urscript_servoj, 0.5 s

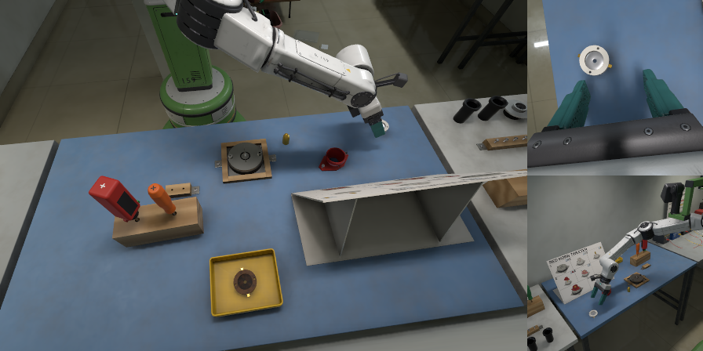R joints -27 76 -113 56 -86 32 -8, 631 609 68, 1 52 -85, 100 2 3, 72. Torso joints 503. Base. Camera 1116 231 638, -52 6 -85, 12 99 -1
servoj([-0.4768, 1.3333, -1.9705, 0.9728, -1.5010, 0.5598, -0.1347])
rq_move(59)
set_torso([0.503])
set_base([0.000, 0.000, 0.0000])

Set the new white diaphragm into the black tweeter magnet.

servoj([-0.7084, 1.2033, -1.7629, 0.5608, -1.2522, 0.7253, -0.7128])
set_base([0.000, 0.000, -0.0001])
